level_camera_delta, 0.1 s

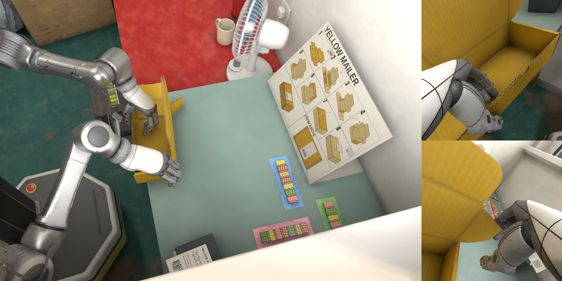R -97 906 363, 21 98 -5, 95 -22 -23, 40, tips 14 23 134, 25 81 135, 7 79 135, -11 79 131. L -202 1020 573, -23 93 -28, -95 -15 27, 35, tips 14 -22 134, 25 -75 136, 6 -72 133, -11 -67 128. Base. Camera 1823, 3 89 46, 100 -4 0

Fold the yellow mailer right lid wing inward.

R476505503498494491499t500500500i500498500m500500500r500500500 L496509499499500503502t500498500i500501500m500495502r500496502 B500500500
